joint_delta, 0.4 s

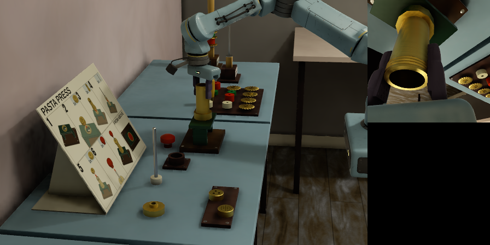R joints 36 63 72 87 145 -90 17, 636 7 165, 0 0 -100, 79 -61 0, 41. Torso joints 498. Camera 341 1790 727, 18 -92 -34, -98 -18 -2

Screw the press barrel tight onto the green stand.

R480401365543567639938460
